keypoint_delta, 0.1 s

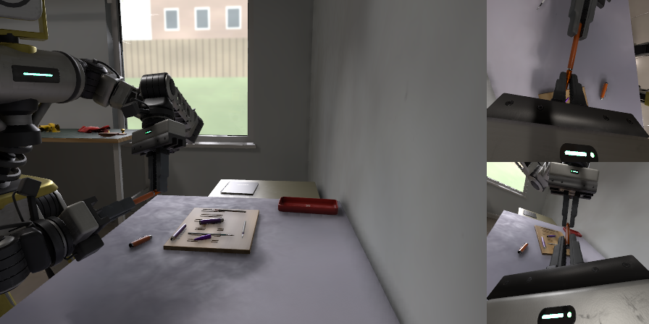R -209 194 605, 51 -10 85, 65 -61 -46, 8. L -166 177 682, 7 91 -41, -80 29 52, 8. Base. Camera 334, 0 19 98, 100 0 0

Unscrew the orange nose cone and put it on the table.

R500499499511503493487501507 L501499501507498495493503504 B500500500
